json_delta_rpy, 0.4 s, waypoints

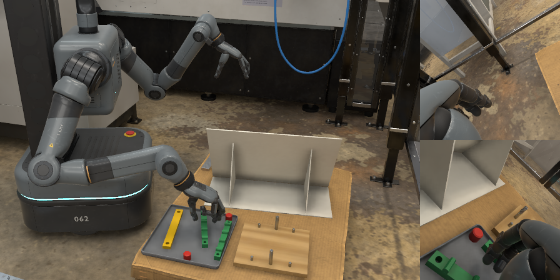R 414 -369 194, 0 0 -100, 100 -3 0, 41, tips 17 18 124, 26 75 125, 6 76 125, -13 40 67. L 553 222 457, 0 0 -100, -100 0 0, 96, tips 17 13 122, 29 -106 123, 6 -107 125, -18 -107 121. Base. Camera 346 -1506 1000, 6 90 -43, 100 -7 1

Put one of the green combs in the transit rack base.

{"right": {"position": {"x": -0.2, "y": 0.2, "z": -28.8}, "rotation": {"roll": 0.0, "pitch": -0.1, "yaw": 0.0}, "thumb": {"thumb_x": 0.0, "thumb_y": -0.1, "thumb_z": 0.0}, "index": {"index_x": 0.1, "index_y": 0.2, "index_z": 0.0}, "middle": {"middle_x": 0.0, "middle_y": 0.3, "middle_z": 0.0}, "ring": {"ring_x": 0.0, "ring_y": -0.2, "ring_z": 0.1}}, "base": {"forward": 0.2, "left": 0.0, "turn_left": 0.0}}
